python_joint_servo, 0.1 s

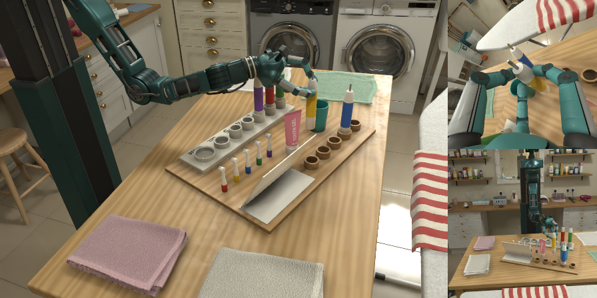R joints 4 22 88 76 -36 91, 717 56 183, 86 22 -47, -30 -52 -80, 27, tips 0 -18 151, 24 14 153, -17 10 151. Torso joints 692. Base. Camera 840 -862 635, -32 75 -58, 94 34 -8
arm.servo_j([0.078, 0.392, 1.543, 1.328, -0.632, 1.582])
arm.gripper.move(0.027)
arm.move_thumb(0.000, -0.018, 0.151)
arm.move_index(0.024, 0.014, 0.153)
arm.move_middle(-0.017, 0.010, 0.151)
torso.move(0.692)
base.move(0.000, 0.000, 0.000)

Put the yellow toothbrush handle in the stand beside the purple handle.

arm.servo_j([0.089, 0.247, 1.802, 1.205, -0.671, 1.748])
arm.gripper.move(0.011)
arm.move_thumb(0.000, -0.012, 0.148)
arm.move_index(0.007, 0.004, 0.145)
arm.move_middle(-0.009, 0.008, 0.147)
